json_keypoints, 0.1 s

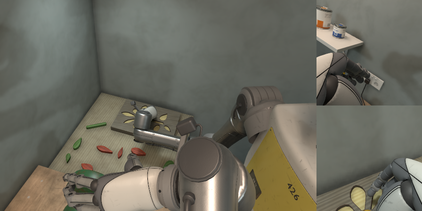R 361 -706 75, 36 -58 -73, -87 -49 -3, 35, tips 13 15 134, 17 84 136, 7 47 79, -11 43 70. L 512 -24 629, 34 -72 -60, -91 -42 0, 104, tips 9 10 133, 25 -112 135, 6 -113 135, -11 -113 131. Camera 475 233 1039, -15 -71 -69, -99 13 9
{"right": {"points": [318.0, -636.2, 163.0, 384.3, -692.9, 76.2, 336.9, -719.8, 74.7], "thumb": [12.7, 14.8, 133.8], "index": [16.7, 83.8, 135.6], "middle": [6.9, 47.3, 79.1], "ring": [-10.8, 43.3, 70.1]}, "left": {"points": [471.6, 62.8, 701.3, 455.9, -50.3, 629.4, 567.9, 2.2, 628.8], "thumb": [8.8, 9.9, 133.1], "index": [24.9, -112.5, 134.8], "middle": [6.5, -112.5, 135.3], "ring": [-11.4, -113.2, 131.3]}}

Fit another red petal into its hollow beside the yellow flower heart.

{"right": {"points": [312.1, -622.2, 185.4, 379.3, -666.4, 92.7, 337.5, -697.3, 91.7], "thumb": [13.3, 17.2, 133.9], "middle": [7.2, 47.7, 79.4], "ring": [-10.8, 43.3, 71.1]}, "left": {"points": [471.1, 62.9, 701.3, 455.5, -50.3, 629.4, 567.5, 2.2, 628.9]}}
